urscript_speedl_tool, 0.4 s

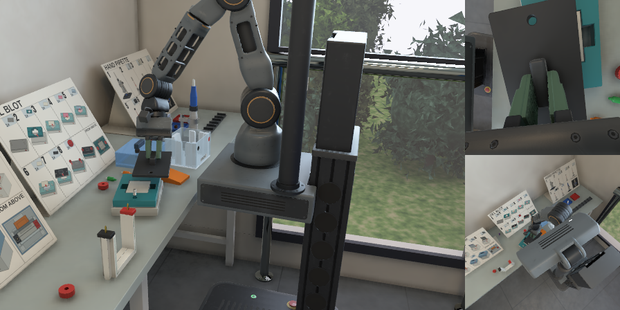R -204 485 1200, 1 91 -42, -100 -2 -6, 16. Base. Camera 605, 1 37 93, 100 -4 0

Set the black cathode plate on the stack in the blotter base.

speedl(in_tool([0.020, 0.016, 0.016, 0.00, 0.00, 0.00]), a=5)
rq_move(233)
set_base([0.000, 0.000, 0.000])
